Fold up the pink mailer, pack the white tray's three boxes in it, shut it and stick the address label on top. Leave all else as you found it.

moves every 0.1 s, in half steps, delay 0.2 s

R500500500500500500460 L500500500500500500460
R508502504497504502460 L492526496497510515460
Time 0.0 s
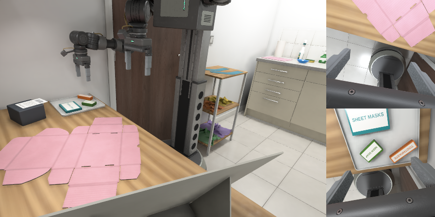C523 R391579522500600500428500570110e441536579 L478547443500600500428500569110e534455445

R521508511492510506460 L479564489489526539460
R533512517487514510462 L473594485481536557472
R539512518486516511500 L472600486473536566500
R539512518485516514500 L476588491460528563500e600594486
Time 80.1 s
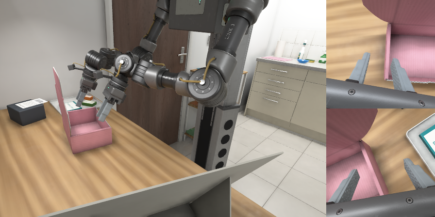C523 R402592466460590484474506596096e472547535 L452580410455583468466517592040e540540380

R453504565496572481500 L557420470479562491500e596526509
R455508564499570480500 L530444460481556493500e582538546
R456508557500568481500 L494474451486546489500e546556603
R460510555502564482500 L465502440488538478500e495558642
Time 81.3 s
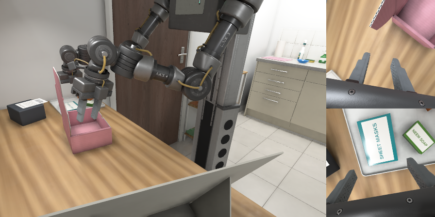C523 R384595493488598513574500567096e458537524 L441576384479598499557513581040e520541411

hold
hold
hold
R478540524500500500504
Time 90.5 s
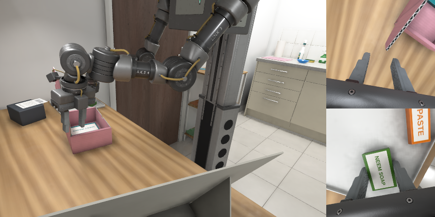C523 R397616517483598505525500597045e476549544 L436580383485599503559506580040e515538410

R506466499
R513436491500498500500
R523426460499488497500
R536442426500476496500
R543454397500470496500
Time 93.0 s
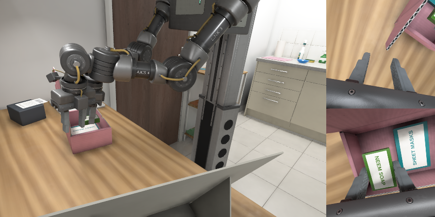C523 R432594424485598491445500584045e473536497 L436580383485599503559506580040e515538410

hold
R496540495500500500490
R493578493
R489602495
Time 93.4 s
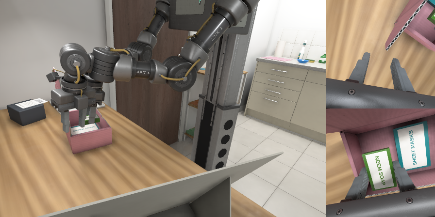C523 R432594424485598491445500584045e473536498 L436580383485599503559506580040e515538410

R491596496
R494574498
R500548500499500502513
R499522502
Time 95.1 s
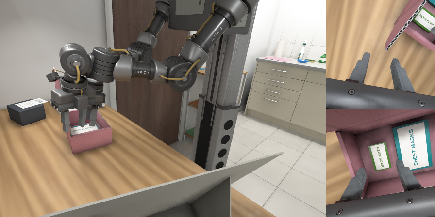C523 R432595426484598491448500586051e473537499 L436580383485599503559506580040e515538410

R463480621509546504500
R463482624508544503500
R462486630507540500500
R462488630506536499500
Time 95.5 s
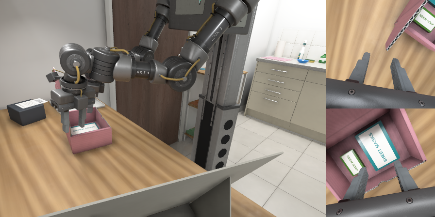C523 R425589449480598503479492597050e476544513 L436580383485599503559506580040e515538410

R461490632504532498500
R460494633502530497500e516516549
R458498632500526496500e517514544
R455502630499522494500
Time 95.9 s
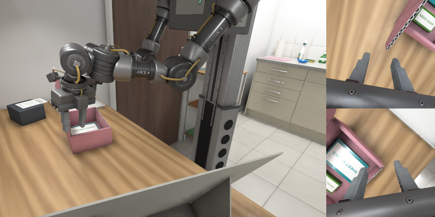C523 R418587473482598510501490599050e479548525 L436580383485599503559506580040e515538410

R454504627498520496500
R453508625495518497500
R453512622493516500500
R454516616494514501500
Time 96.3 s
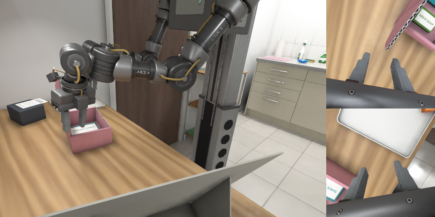C523 R410587498487599511516491598050e481550532 L436580383485599503559506580040e515538410

R455516607495512504500
R455518600495512504500
R457518589495510504500
R461518579497510505500
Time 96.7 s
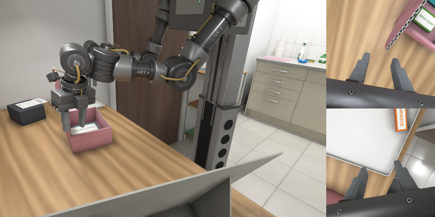C523 R402590519487599508524496597050e481550538 L436580383485599503559506580040e515538410

R467516562498508506500
R475514550498506506500
R486508529498504503500
hold
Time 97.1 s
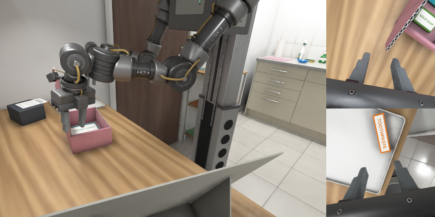C523 R395594533485599506530499595050e479550542 L436580383485599503559506580040e515538410

hold
hold
hold
R467540510
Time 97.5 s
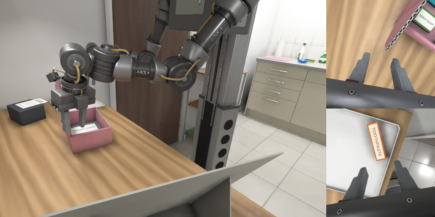C523 R394594536484599505532500595050e479550542 L436580383485599503559506580040e515538410

R439578518
R432600521
R450592515
R476570508
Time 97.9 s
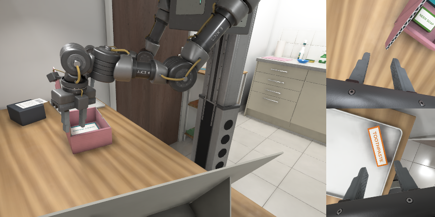C523 R387603538484599506531500595050e470546546 L436580383485599503559506580040e515538410

R491544503501500503475
R500520500
hold
R500502500
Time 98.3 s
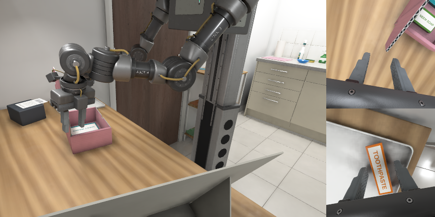C523 R382615540484599506532500595050e466544548 L436580383485599503559506580040e515538410

hold
hold
R500502500500500500497
hold
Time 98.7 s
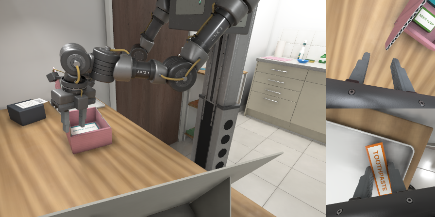C523 R382616540483598506532500595027e466544548 L436580383485599503559506580040e515538410

hold
R504468498500500500496
R508438491500498500500
R507434464501490498500
R504456431502482497500
R501478406503476495500
R504488398503474495500
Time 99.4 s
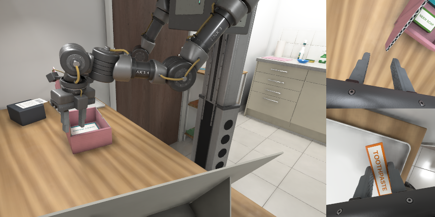C523 R383608538483598506530500595027e468545547 L436580383485599503559506580040e515538410

R510492395503472492500
R516492394502470494500
R522488391500470496500
R527486387499470497500
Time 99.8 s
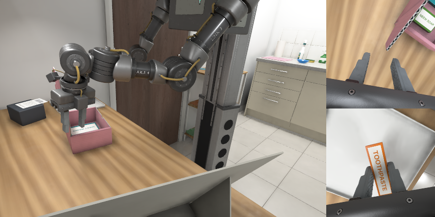C523 R384604517486599505511496599027e464543537 L436580383485599503559506580040e515538410

R533480386499470497500
R537476383500468500500
R544470383499468502500
R548466384498468503500
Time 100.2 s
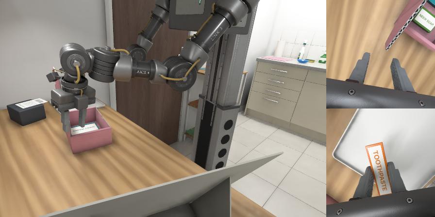C523 R389601496487599503492496600027e465542528 L436580383485599503559506580040e515538410

R556464384498470503500
R561466382498470503500
R567474384496470502500
R570482388496472502500
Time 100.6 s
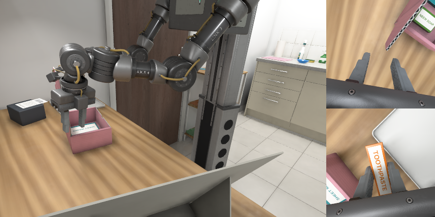C523 R398595474485599499472496596027e468542519 L436580383485599503559506580040e515538410

R573492397494474501500
R573500404494476501500e517496463
R568510420496478500500e515496469
R555514436497482498500
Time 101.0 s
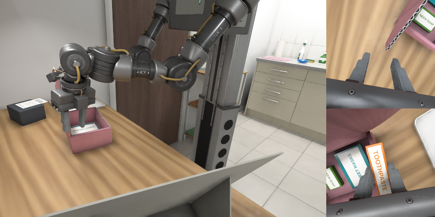C523 R410592453484599494455498589027e472542511 L436580383485599503559506580040e515538410

R534510462
R515504484498494499500
hold
hold
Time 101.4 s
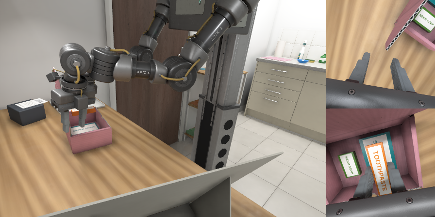C523 R420594442485599491446500584027e474541508 L436580383485599503559506580040e515538410

hold
hold
R493532496500500500490
R488562492
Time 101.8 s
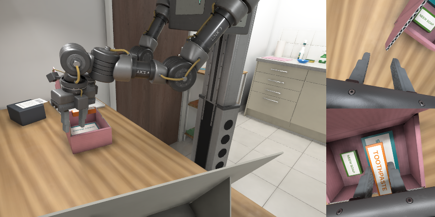C523 R420594442485598490445500584027e474542508 L436580383485599503559506580040e515538410

R487582494
R491580496
R496562500
R500542500500500500514
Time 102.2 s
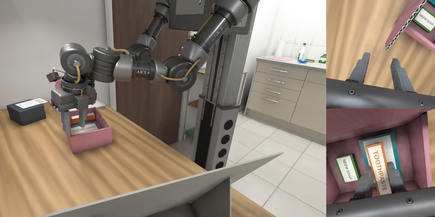C523 R418603441486599491445500584026e470540508 L436580383485599503559506580040e515538410

R502520501
hold
R500502500
hold
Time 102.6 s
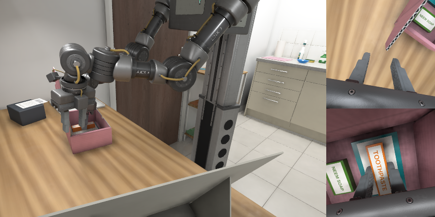C523 R418613441486599491445500584039e468538506 L436580383485599503559506580040e515538410

hold
hold
R503466499
R506434502
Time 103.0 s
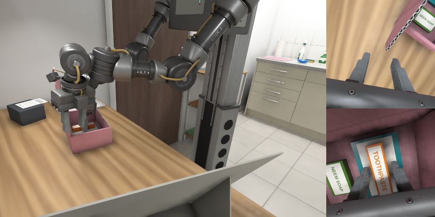C523 R418613441486599491445500584040e468538506 L436580383485599503559506580040e515538410

R510404506
R509402515502498501500
R492416535507486500500
R469438556512470500500
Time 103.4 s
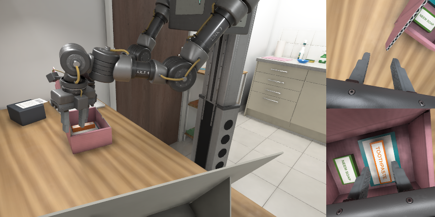C523 R419598442485598491445500584040e472541508 L436580383485599503559506580040e515538410

R449456569513458499500
R439464570512452500500
R433470564507446500500
R430476557504442500500
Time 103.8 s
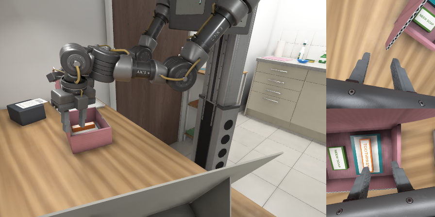C523 R411588453487599494427495568040e471541509 L436580383485599503559506580040e515538410

R425480550500440500500
R425484542498438499500
R425484535498436499500
R431482527498436496500e415440510
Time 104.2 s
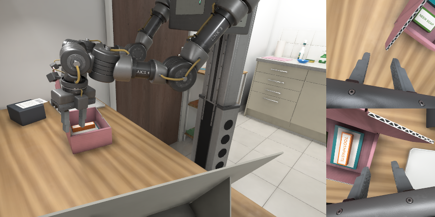C523 R398584463490599490407494536040e462536510 L436580383485599503559506580040e515538410

R437480517497438498500e413434513
R447480509497444498500
R454484501497450501500
R463488498496460502500
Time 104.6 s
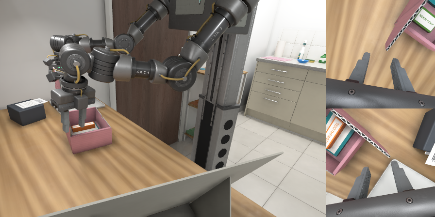C523 R386581467497599486400496496040e447525512 L436580383485599503559506580040e515538410

R478494498496476502500
hold
hold
hold
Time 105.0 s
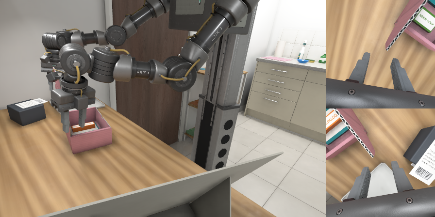C523 R381580467499599484403495477040e440518514 L436580383485599503559506580040e515538410

hold
R515500469504500493489 L478498524505502496489
R529500440508500491472 L456496546512502493471
R535500430508500491500 L448496555512502493500
R529502452503500495462 L467500541505500496462
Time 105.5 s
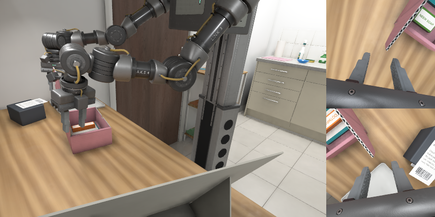C523 R382580466500599484403496478040e440517513 L435580384486599504560505580040e514537410

R527500480 L492500531
R527498498497502501500 L512498526500498500500
R531498508497512501500 L519500526501488503500
R532498502496526500500 L518500528502474504500
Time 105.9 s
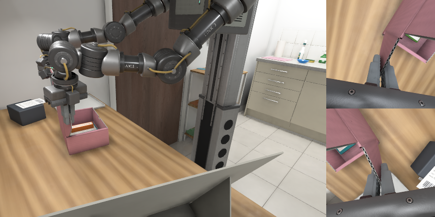C523 R387580456504599487403501478002e442516507 L429580392489599509560500580003e508533413

R534500498494546498500 L514500530504456505500
R535500494493560500500 L510500533504440505500
R535500489491568499500 L506500535505434508500
R534500488490568501500 L503498535505432508500
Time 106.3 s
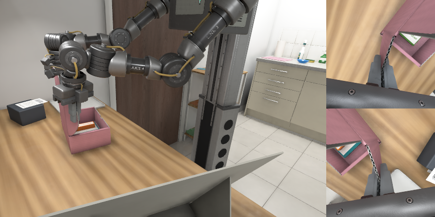C523 R392580458500599486400500499002e451526506 L432580396486599506542501591002e514538415

R533500486490568501500 L501498536503430509500
R531500484490570501500 L496498536503430509500
R529500481490570501500 L493500533503430509500
R526500478492570502500 L491498532502430508500
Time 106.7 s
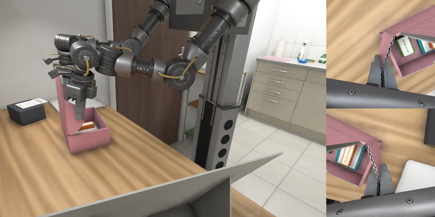C523 R398580457491598484410498543002e463535506 L433580402482598498498502600002e517540415

R522500476492570502500 L489498531500430507500
R520500477493566503500 L487498527500434507500
R512500484496544502500 L490500520500456504500
hold
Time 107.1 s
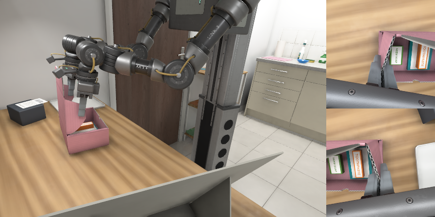C523 R402580453482597487438499579002e468539509 L432580407481597489454501589002e515538414

L498500503499496502500
hold
R503498499
R507504504494500510500 L506504506494500510500
